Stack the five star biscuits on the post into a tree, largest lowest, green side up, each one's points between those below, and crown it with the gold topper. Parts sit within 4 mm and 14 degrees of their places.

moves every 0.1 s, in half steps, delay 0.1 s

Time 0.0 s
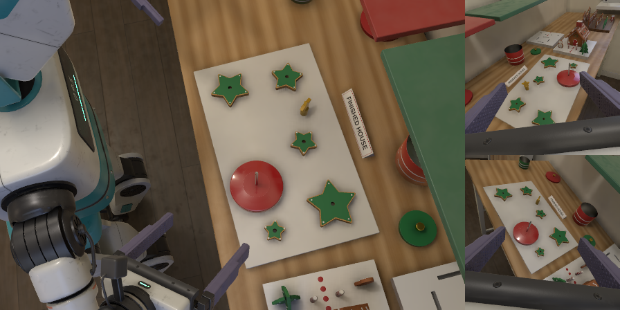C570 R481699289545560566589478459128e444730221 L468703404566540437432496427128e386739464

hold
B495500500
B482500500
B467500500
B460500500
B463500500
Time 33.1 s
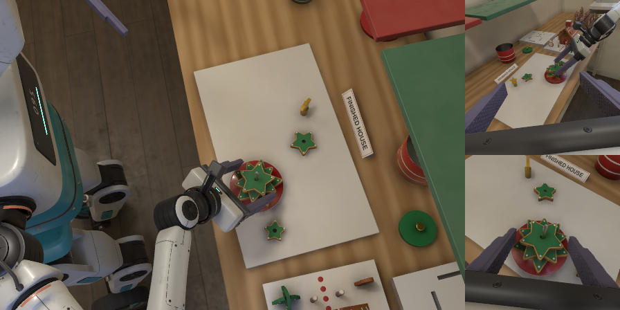C570 R500760331551572547567500426090e458697226 L452703398566540437432496427128e370739458

R502474502
R517458514500498500500
R535452530500494500500e520472522
R555472550500490500500e535474544
R571496566500488500500
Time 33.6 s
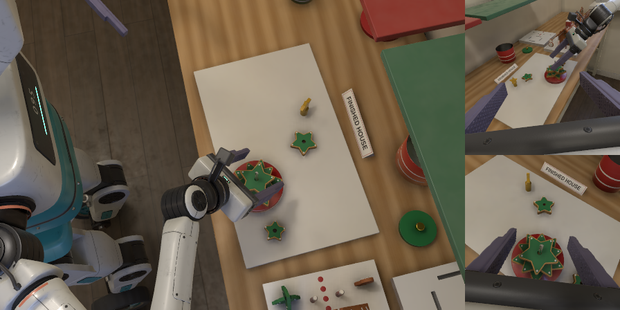C570 R506751336550572548569500428090e460693228 L452703398566540437432496427128e369739458

R577516569500486500500
R573528569500486500500
R564538561500490498500
R553540550500492498500e528516555
R534536534e518510540
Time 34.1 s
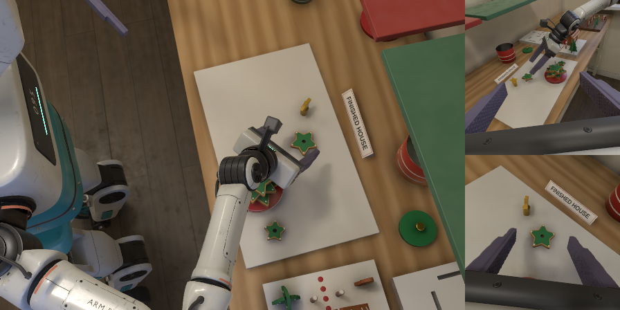C570 R525758354544572553577500436090e472694246 L452703399566541437432496427128e370739458

R518526518
R507516507
hold
hold
hold
R504510504500498500482
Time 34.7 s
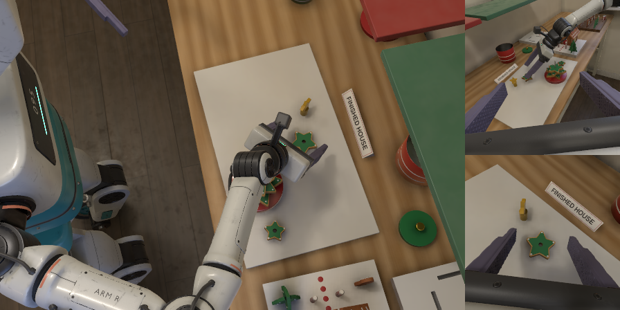C570 R528762357544572554578500437090e475695252 L452703398566540437432496427128e369739458

R507522509
R510536515
R514540518
R513532513
R507520509
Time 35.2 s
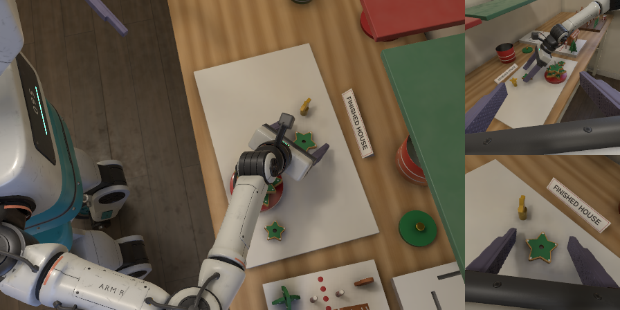C570 R531769360543572554579500438090e476699256 L452703398566540437432496427128e369739458

R504508504
hold
hold
hold
R500500500
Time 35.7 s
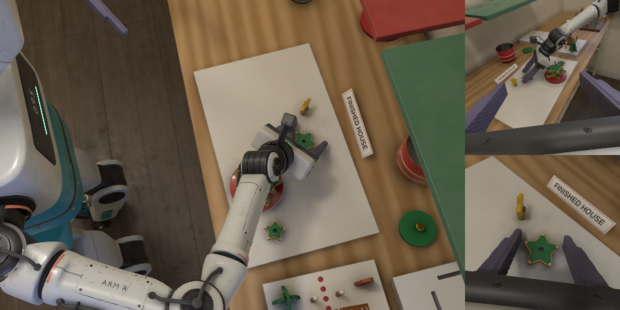C570 R532772362543572554578500438072e477701258 L452703398566540437432496427128e369739458

hold
hold
R500500500500500500497
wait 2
R500500500500500500497
hold
R500500500500500500497
hold
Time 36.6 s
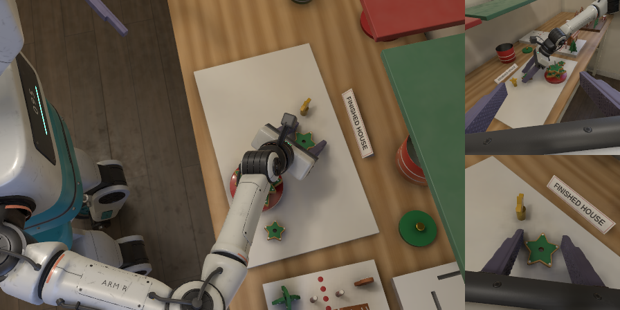C570 R532771362543572554578500438066e477701258 L452703398566540437432496427128e369739458

R500500500500500500497
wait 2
R498494498
R496484498
R491468491
R482450482e491468469
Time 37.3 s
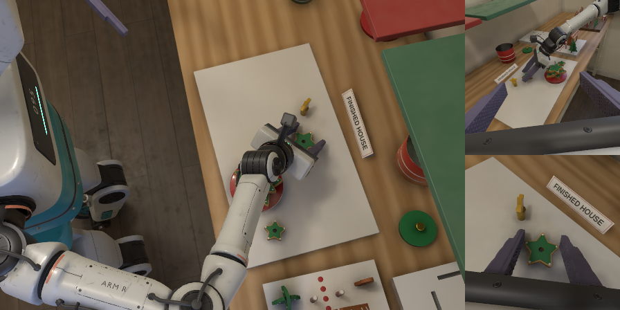C570 R531770361543572554578500438062e476700257 L452703398566540437432496427128e369739458

R471434469502504500500e485464456
R460428457500506500500e478466445
R455428449500508500500e472470441
R450432446500508502500e468468442
R446440442500508502500
